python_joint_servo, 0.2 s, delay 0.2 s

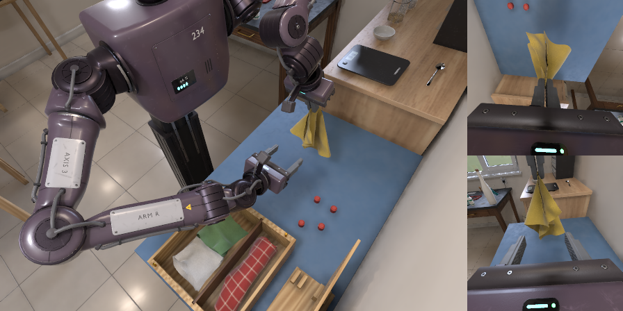R joints 71 46 -105 112 -8 20 56, 372 83 254, -9 95 -30, 100 10 0, 70. L joints 141 27 -129 132 -74 27 -87, 355 208 339, 1 35 -94, -100 -9 -4, 3. Torso joints 820. Base. Camera 651 -292 901, -48 34 -80, 69 72 -10
right.servo_j([1.233, 0.798, -1.837, 1.961, -0.134, 0.352, 0.980])
right.gripper.move(0.070)
left.servo_j([2.469, 0.467, -2.255, 2.300, -1.298, 0.463, -1.511])
left.gripper.move(0.003)
torso.move(0.820)
base.move(0.000, 0.000, 0.000)

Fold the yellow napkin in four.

right.servo_j([1.186, 0.786, -1.832, 1.928, -0.075, 0.395, 0.954])
right.gripper.move(0.067)
left.servo_j([2.484, 0.219, -2.301, 2.227, -1.273, 0.565, -1.458])
left.gripper.move(0.004)
